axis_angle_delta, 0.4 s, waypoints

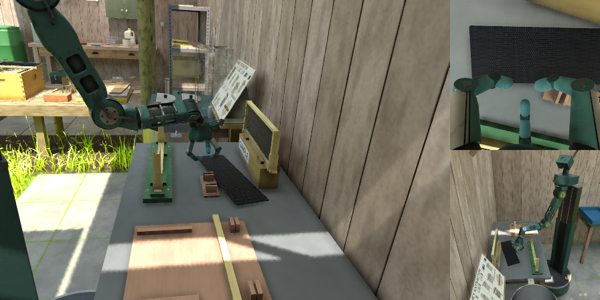R 577 -73 52, 26 -9 -96, -73 -67 -14, 40, tips 0 -32 139, 23 13 136, -23 13 136. Base. Camera -162 -922 554, 65 66 -38, 73 -68 5

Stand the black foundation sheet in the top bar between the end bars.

position: 0.2 -2.8 -1.3; rotation: -0.23 -0.73 -0.64 2.1; gripper: 3.9; thumb: 0.0 0.4 -0.3; index: 0.2 0.1 0.0; middle: -0.2 0.1 0.0
base: 0.0 0.0 0.0
